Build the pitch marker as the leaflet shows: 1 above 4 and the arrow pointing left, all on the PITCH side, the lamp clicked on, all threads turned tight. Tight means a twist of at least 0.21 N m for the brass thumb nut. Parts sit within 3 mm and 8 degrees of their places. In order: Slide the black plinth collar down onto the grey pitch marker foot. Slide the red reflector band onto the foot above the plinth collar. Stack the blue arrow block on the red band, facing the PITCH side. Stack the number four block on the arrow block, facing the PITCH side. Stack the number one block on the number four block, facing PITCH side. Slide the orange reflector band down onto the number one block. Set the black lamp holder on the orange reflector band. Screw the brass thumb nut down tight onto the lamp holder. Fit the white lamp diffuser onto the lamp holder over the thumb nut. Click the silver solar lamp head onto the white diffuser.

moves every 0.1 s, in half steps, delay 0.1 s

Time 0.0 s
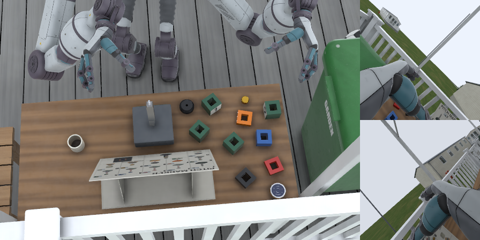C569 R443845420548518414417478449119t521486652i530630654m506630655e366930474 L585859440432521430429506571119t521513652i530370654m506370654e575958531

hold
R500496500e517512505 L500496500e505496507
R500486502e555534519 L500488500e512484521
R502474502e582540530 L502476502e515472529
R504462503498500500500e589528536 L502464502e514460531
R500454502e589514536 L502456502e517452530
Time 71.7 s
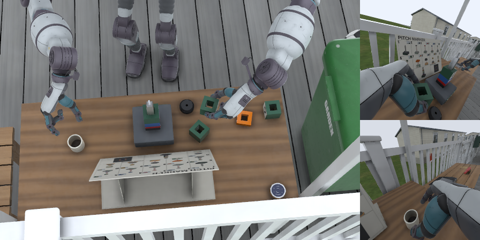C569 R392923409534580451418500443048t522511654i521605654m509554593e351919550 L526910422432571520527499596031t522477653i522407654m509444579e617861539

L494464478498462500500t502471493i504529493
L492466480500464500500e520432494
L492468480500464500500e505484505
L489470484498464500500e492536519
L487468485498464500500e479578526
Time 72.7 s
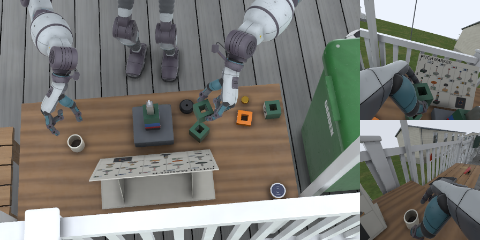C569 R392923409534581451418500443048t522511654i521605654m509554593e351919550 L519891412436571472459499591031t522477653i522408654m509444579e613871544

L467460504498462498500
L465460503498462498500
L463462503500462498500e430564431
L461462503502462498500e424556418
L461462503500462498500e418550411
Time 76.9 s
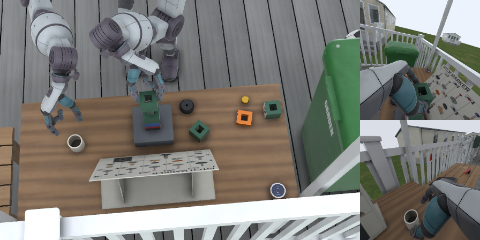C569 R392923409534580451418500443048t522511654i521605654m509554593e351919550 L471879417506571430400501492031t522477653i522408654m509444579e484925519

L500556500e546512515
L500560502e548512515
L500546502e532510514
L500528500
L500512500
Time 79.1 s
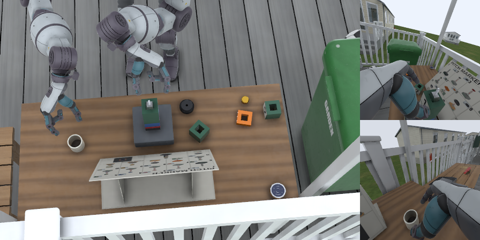C569 R392923409534580451418500443048t522511654i521605654m509554593e351919550 L476888430504572430400500494049t522489653i521395654m509446591e493930533

L595542502506506501500t500499500e581512546
L595544504506506501500e580510550
L595544506506506499500e579506552
L595544506506506499500e577502554
L595544504506506499500e577498554
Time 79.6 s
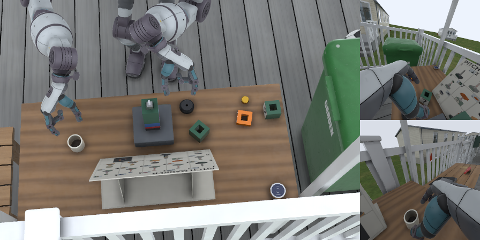C569 R392923409534580451418500443048t522511654i521605654m509554593e351919550 L501899432500576434400500500048t522489653i521395654m509445592e514933546

L595542504504506499500e575494555
L595542504504506501500e572490557
L595544504506506501500e573486555
L597544505506506499500e571482555
L597544505506508499500e567480554
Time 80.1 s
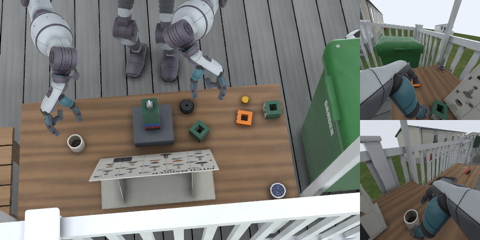C569 R392923409534580451418500443048t522511654i521605654m509554593e351919550 L526911433496579439400500507048t522489653i521395654m509445592e535931560

L595544506504508499500e565478552
L595544506504506499500e562476549
L591544506504506499500e557474544
L585540504504506499500e550474536
L569532503504504499500e537480528
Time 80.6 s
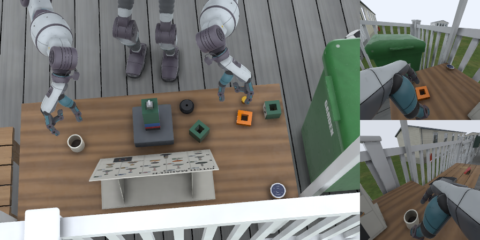C569 R392923409534580451418500443048t522511654i521605654m509554593e351919550 L551923434492582443401500514048t522489653i521395654m509445592e552925573

L546520503e525486517
L522510502e513492509
L506504501500500500500e502498502
hold
hold
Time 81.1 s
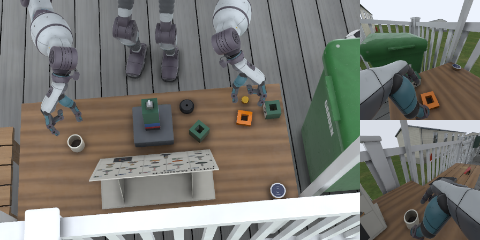C569 R392923409534581451418500443048t522511654i521605654m509554593e351919550 L562928435491583445401500516048t522489653i521395654m509445592e558921578

hold
hold
L498514491
L497528483
L494542476
L493548472e491506482
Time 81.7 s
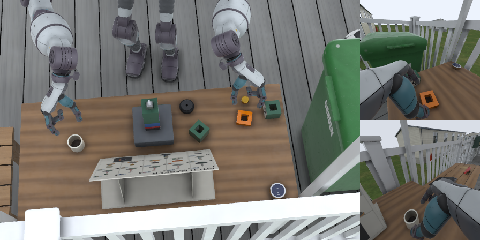C569 R392923409534581451418500443048t522511654i521605654m509554593e351919550 L562931433491583445401500516048t522489653i521395654m509445592e557922577

L496546471500500498500
L497540473t500498500i500502500
L496528481500500500500t500495500i500506500
L498518491t500491500i500509500
L499508496t500489500i500510500
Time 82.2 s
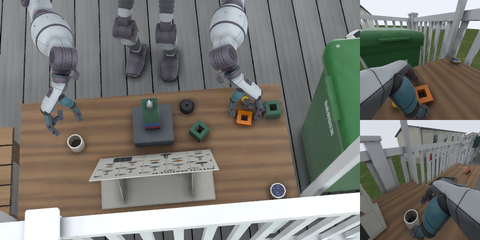C569 R392923409534581451418500443048t522511654i521605654m509554593e351919550 L560942426491583446401500516045t522487653i521397654m509445592e554924572

Lt500489500i501510500
Lt500492500i501505500
Lt500497499i501506499
Lt501484497i502519497m500500497
Lt502472493i504530492m500501496
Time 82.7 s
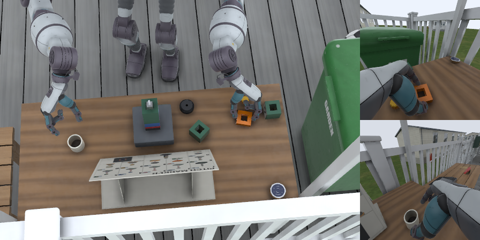C569 R392923409534581451418500443048t522511654i521605654m509554593e351919550 L560943426491583445401500516032t521478654i522406655m509445592e554924572

Lt503468492i505532492m500500496
Lt503465491i505534491m500500496
L500496500m500500496
L500480500m500500496
L498462500500502500500t503467492i505533491m500500496e512494490
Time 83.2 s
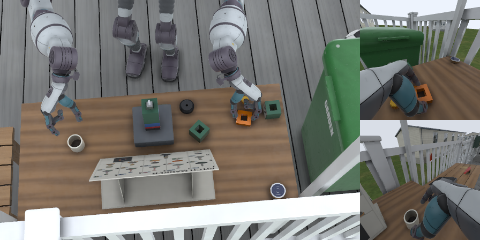C569 R392923409534581451418500443048t522511654i521605654m509554593e351919550 L560943426491583445401500516030t521477653i522408654m509446586e554924572

L488444498500508500500e523490486
L476430495500516500500t503469493i505531492m500500496e530488483
L458432494502524500500t503471493i505530493e538484483
L445438491500532500500i505529493m500499497e544480484
L439444490500536502500t503472494i504529493
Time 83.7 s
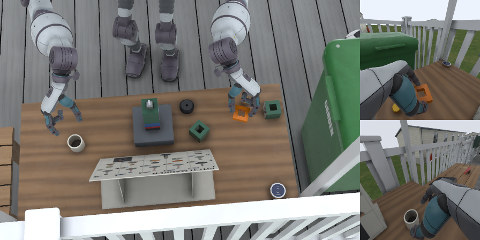C569 R392923409534581451418500443048t522511654i521605654m509554593e351919550 L553926425484584447404501530030t522477653i522408655m509445580e562920568

L439444490502538502500
L439442490502538502500
L437442490500538502500e547472466
L437442490500538502500e548470461
L437442488500538502500e545472456
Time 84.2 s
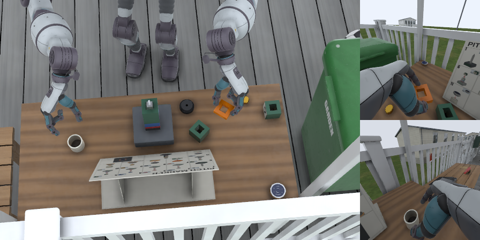C569 R392923409534581451418500443048t522511654i521605654m509554593e351919550 L537913423469584455418500557031t522477653i522408654m509444579e571916561

L437442488500538502500
L437442488500538502500
L437442488502538502500
L437442488502538502500
L435440487500538502500
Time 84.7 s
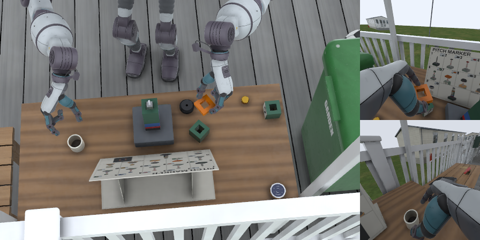C569 R392923409534581451418500443048t522511654i521605654m509554593e351919550 L519897421456584468442500582031t522477653i522408654m509444579e581909547

L435440487500538502500
L435442487502538502500
L438444486502538502500
L442448487499534504500
L449452490499530504500
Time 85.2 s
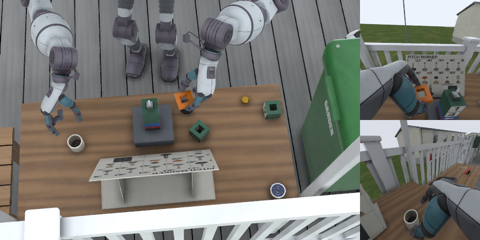C569 R392923409534581451418500443048t522511654i521605654m509554593e351919550 L501882418448584486474500596031t522477653i522408654m509444579e585901526

L463464493500522502500
L475476493500514502500
L489488496500508502500
L496496499
hold
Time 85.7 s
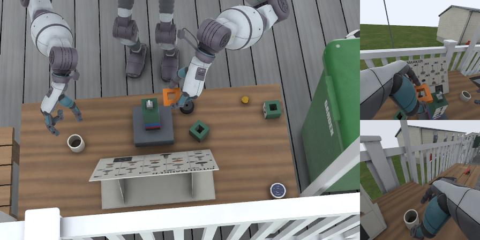C569 R392923409534581451418500443048t522511654i521605654m509554593e351919550 L492873417445584495491500600031t522477653i522408654m509444579e583897515

hold
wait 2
L500502498
hold
L500502500
hold
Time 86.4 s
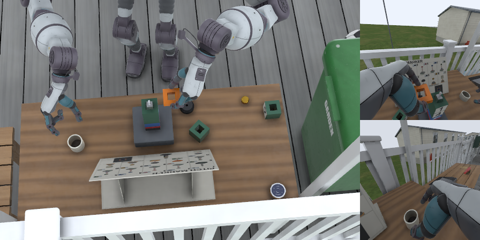C569 R392923409534581451418500443048t522511654i521605654m509554593e351919550 L492873417445583495492500600031t522477653i522408654m509444579e583897515

hold
L480500498
L458500496
L432500493
L416502492500498500500
L428518494
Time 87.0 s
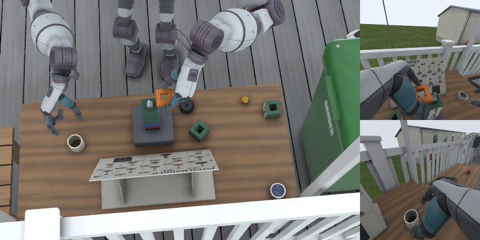C569 R392923409534581451418500443048t522511654i521605654m509554593e351919550 L484874416445583495492500600031t522477653i522408654m509444579e578899510

L452534497i504528494
L480542500
L496540501
L500536502t503473494i504527493
L500530502i503526494
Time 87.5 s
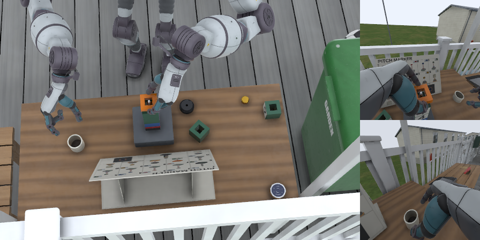C569 R392923409534581451418500443048t522511654i521605654m509554593e351919550 L473882415445583495491500600031t522477653i522408655m509444579e570904509

L500524500t503474495e508502514
L500520500
L500512500
hold
hold
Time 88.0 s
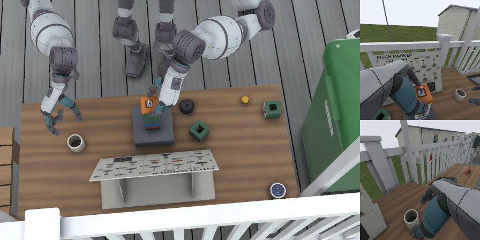C569 R392923409534581451418500443048t522511654i521605654m509554593e351919550 L473887415445583495491500600031t522478653i522408655m509444579e571905512

L498504500t502479496i503520496
L498504500502500498500t501493499i501507499
Lt500501500i500499500
hold
L500504500500500502500t500501500
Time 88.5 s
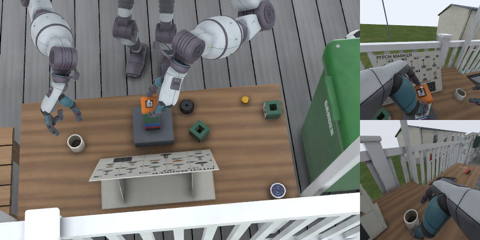C569 R392923409534581451418500443048t522511654i521605654m509554593e351919550 L473887415445584495491500600034t522480653i522406655m509444579e571905512

Li500499500
L508494502t500502500i500497500
L518486501t500506500i500493500m500501504
L532476502t500508500i500491500m500500507
L546470505t500501500i500499500m500500507
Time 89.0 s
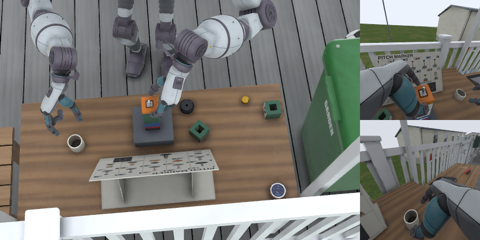C569 R392923409534581451418500443048t522511654i521605654m509554593e351919550 L477885416445583495491500600043t522485653i522399655m509445582e574904513

L563476512500498498500t499501500i500499500m500500508
L571494520502496498500t499503500i500497500m500500507
L564530529502496500500i500495500m499501505
L552562537500494500500
L545580539500492498500m500500501
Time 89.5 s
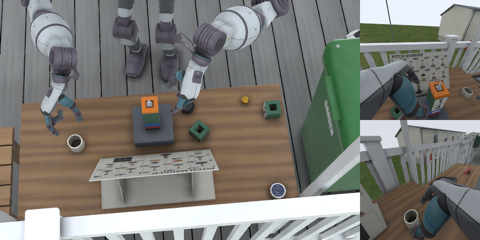C569 R392923409534580451418500443048t522511654i521605654m509554593e351919550 L492887421445583494488499599048t521489653i522395655m508446592e584900523

L545580539500492498500t500501500m500500501
L545580539500492498500
L543580539500492498500
L543580539500492498500
L543578539500492498500
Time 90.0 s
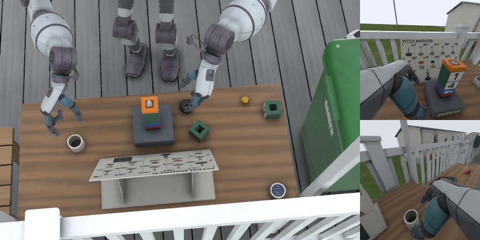C569 R392923409534580451418500443048t522511654i521605654m509554593e351919550 L504908431447584490481500598049t521489653i522395655m508446593e589902550

L544576537500492498500
L540570534500494498500
L529554528500496498500
L519536518500496498500
L511518508
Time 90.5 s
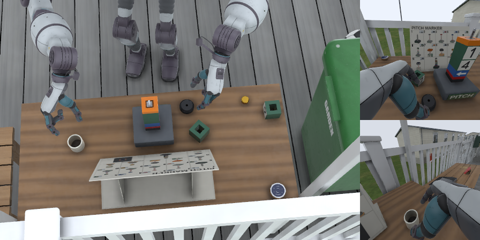C569 R392923409534580451418500443048t522511654i521605654m509554593e351919550 L514926440448585487475500597049t521490653i522395655m508446593e589901572

hold
hold
hold
L493514496
L483530495
L473546491
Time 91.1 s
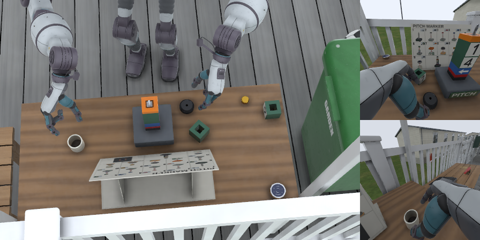C569 R392923409534581451418500443048t522511654i521605654m509554593e351919550 L514928440449585487475500597049t521490653i522395655m508446593e588902574

L467552490
L469552490
L473544493t500498500i500502500
L480532496t500495500i500505500
L488518498t500492500i500508500
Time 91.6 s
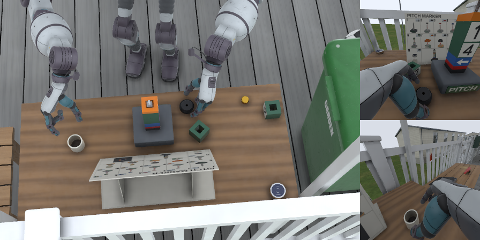C569 R392923409534581451418500443048t522511654i521605654m509554593e351919550 L507941437449585487475499597048t521489653i522395655m508446593e579909573

L494510499t500490500i500510500
Lt500489500i500511500
Lt500490500i500505500
Lt500502500i500501500
Lt500491498i501512498m500500498
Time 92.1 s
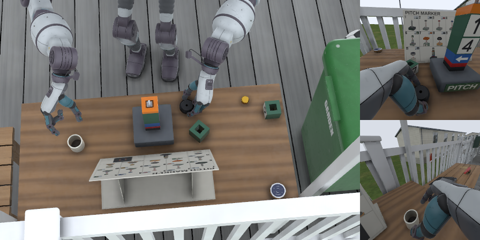C569 R392923409534581451418500443048t522511654i521605654m509554593e351919550 L505943437449585487474500597031t522477654i522406655m508446593e577911573

Lt501479495i503525494m500501496
Lt502467492i505533491
Lm500500496
L500496500t503466491i506533491m500500496
L500482500i505533491m501500496
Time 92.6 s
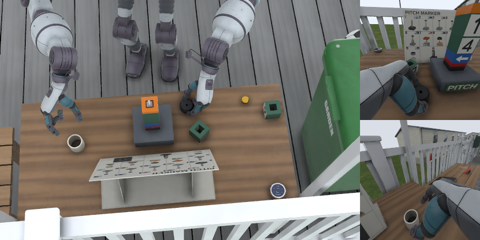C569 R392923409534581451418500443048t522511654i521605654m509554593e351919550 L505944437449585487474500597029t521477653i522409654m508446588e577911573

L500462498t503468492i504532491m501500496
L497436493t503470493i503531492m500500496
L490416488t503472494i505529493m500500496
L483406480t503473494i504527493m500499497
L480404476t503475495i504526494m500499498e511496431
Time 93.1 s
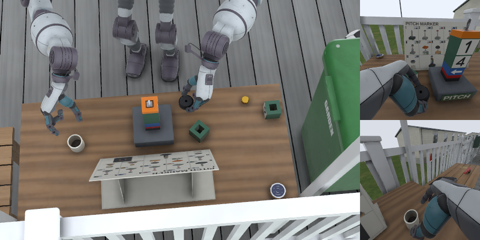C569 R392923409534581451418500443048t522511654i521605654m509554593e351919550 L504928435449585486474500597029t521477653i522409655m509446581e579910569

L479402473t503477495i503524494m500499498e509494422
L479402471t502478496i503523495m500499498e504494417
L479404471m500499499e501494411
L477404473t502477496e498492406
L477402473t502476495e495488403
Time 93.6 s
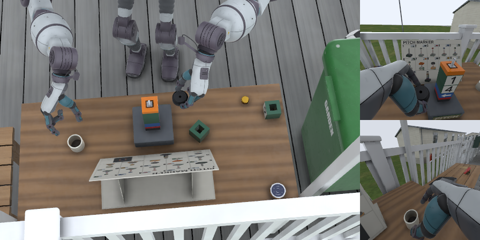C569 R392923409534581451418500443048t522511654i521605654m509554593e351919550 L498902428449585487474500597030t521477653i522409654m509445578e581909548

L477402473e491484400
L479406473e489480400
L481412474e488478406
L486430479t503476495i504524495e488480424
L490454488e492486449
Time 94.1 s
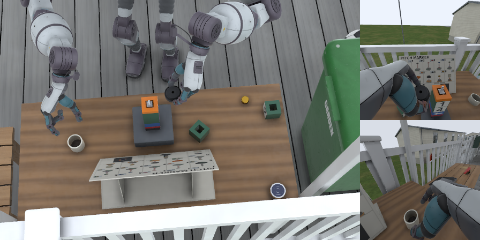C569 R392923409534581451418500443048t522511654i521605654m509554593e351919550 L492877421449585487474500597030t521477653i522409654m509444579e578904521

L495476495
L498490498
L500500500500500502500
L500500500
L496500499
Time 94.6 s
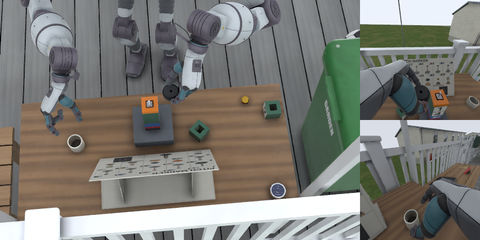C569 R392923409534581451418500443048t522511654i521605654m509554593e351919550 L491873421449585487475500597030t522477653i523409655m509444579e576902514

L485500495t502477496i502523495
L467500492
L443502487
L428502482
L432502483
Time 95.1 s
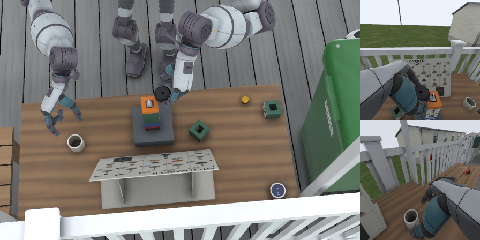C569 R392923409534581451418500443048t522511654i521605654m509554593e351919550 L482873418448585487475499597030t522477653i522409655m509444579e571904509

L445504487
L469508494
L488514498
L498518500t503478495i503522495
L500520500
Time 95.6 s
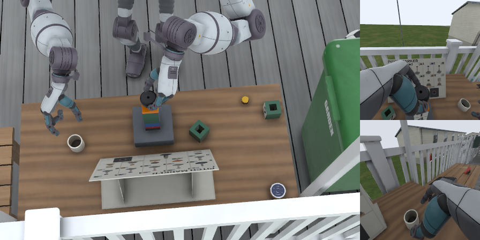C569 R392923409534581451418500443048t522511654i521605654m509554593e351919550 L472875416449585487475499597030t522477653i522409655m509444579e562906503

L500526500
L500530500
L500530500t502476495i504525494
L500524500
L500512500
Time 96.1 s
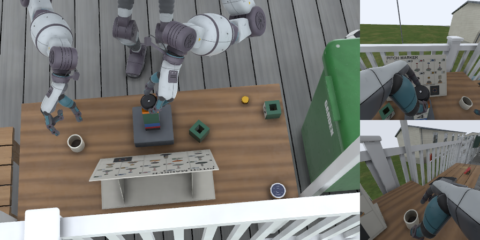C569 R392923409534581451418500443048t522511654i521605654m509554593e351919550 L472882416448585487475499597030t522477653i522409655m509444579e563908508

L500504502
hold
hold
L500500500500500498500t501481497i502519496
Lt501494499i501507499
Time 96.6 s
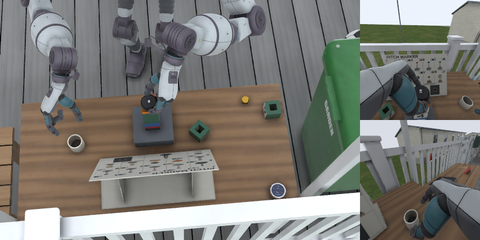C569 R392923409534581451418500443048t522511654i521605654m509554593e351919550 L472884416449585487475500597030t522477653i522409655m509444579e563909509

Lt500501500i500499500
hold
L500498500500500502500
L502498500t500501500i500499500
L508494502t500503500i500497500
